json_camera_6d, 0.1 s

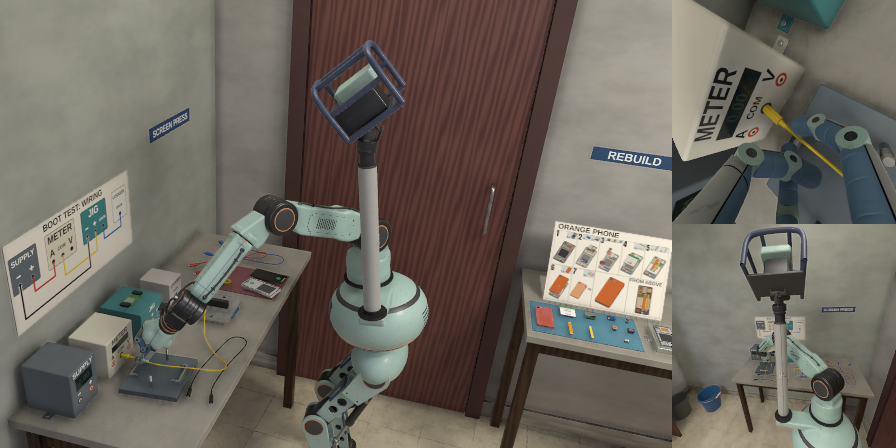R -569 367 1766, -68 57 45, 69 72 13, 27, tips 0 26 111, 19 6 145, -12 14 149. Base. Camera 2006, 8 -90 -43
{"arm": {"position": [-0.569, 0.367, 1.766], "rotation": [0.252, -0.397, 0.882, 0.686, 0.717, 0.127], "gripper": 0.027, "thumb": [0.000, 0.026, 0.111], "index": [0.019, 0.006, 0.145], "middle": [-0.012, 0.014, 0.149]}, "base": [0.000, 0.000, 0.000]}

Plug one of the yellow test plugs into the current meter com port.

{"arm": {"position": [-0.540, 0.337, 1.767], "rotation": [0.343, -0.378, 0.860, 0.663, 0.746, 0.063], "gripper": 0.030, "thumb": [0.000, 0.026, 0.111], "index": [0.018, 0.009, 0.146], "middle": [-0.020, 0.012, 0.148]}, "base": [0.000, 0.000, 0.000]}
